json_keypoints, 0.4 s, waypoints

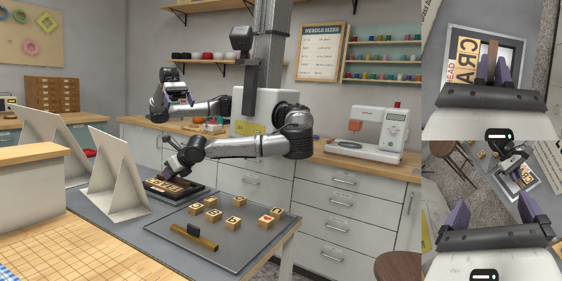R 471 -36 307, 11 77 -63, 98 -20 -8, 94. L 595 103 58, 20 -69 -69, -96 -28 0, 17. Base. Camera 1122 1004 409, -61 -77 -20, -79 61 6
{"right": {"points": [457.5, -128.0, 382.3, 415.0, -24.1, 311.3, 526.2, -47.4, 302.1]}, "left": {"points": [570.8, 185.5, 141.7, 577.1, 97.5, 58.3, 612.3, 107.7, 58.3]}, "base": [0.0, 0.0, 0.000]}

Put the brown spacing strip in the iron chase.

{"right": {"points": [457.6, -128.0, 382.3, 415.1, -24.1, 311.3, 526.3, -47.4, 302.1]}, "left": {"points": [570.1, 186.1, 131.7, 584.4, 100.4, 48.4, 603.6, 106.0, 48.3]}, "base": [0.1, -0.6, 0.000]}
